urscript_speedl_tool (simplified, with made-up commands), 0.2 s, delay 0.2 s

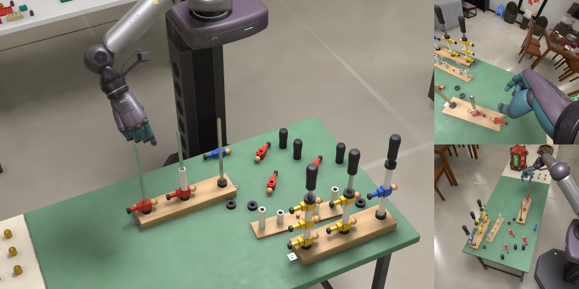R -218 1143 1275, 29 95 11, 35 0 -94, 20, tips 15 23 124, 16 71 125, 6 44 74, -10 40 66, -22 39 59. Base. Camera 1464, -3 68 73, 100 4 0

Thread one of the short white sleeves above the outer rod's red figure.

speedl(in_tool([0.203, 0.063, 0.178, -0.05, 0.03, 0.27]), a=5)
rq_move(202)
set_thumb([0.000, 0.000, 0.000])
set_index([0.000, 0.000, 0.000])
set_middle([0.000, 0.000, 0.000])
set_ring([0.000, 0.000, 0.000])
set_little([0.000, 0.000, 0.000])
set_base([0.000, 0.000, 0.00])
